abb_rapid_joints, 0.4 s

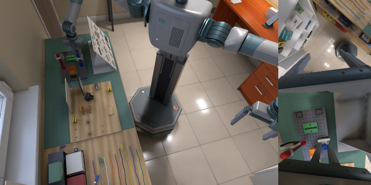R joints 75 105 -112 112 -102 55 161, 263 -649 901, 0 0 -100, -48 88 0, 25. L joints 145 84 -129 113 101 -102 29, 433 532 1219, 0 0 -100, 0 -100 0, 128. Torso joints 837. Base. Camera 930 214 1928, -49 -23 -84, -48 87 5
T_ROB_R: MoveAbsJ [75.1,104.7,-112.5,111.5,-101.6,54.6,161.1], vmax, fine, tool0;
T_ROB_R: g_MoveTo 25.0;
T_ROB_L: MoveAbsJ [144.9,83.5,-129.1,113.2,101.3,-102.2,28.9], vmax, fine, tool0;
T_ROB_L: g_MoveTo 128.0;
Set_torso [837.2];
Set_base [0.0,0.0,0.0];

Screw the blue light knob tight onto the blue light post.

T_ROB_R: MoveAbsJ [75.2,104.5,-112.6,111.3,-101.4,54.6,165.5], vmax, fine, tool0;
T_ROB_R: g_MoveTo 0.0;
Set_base [0.2,0.1,0.0];
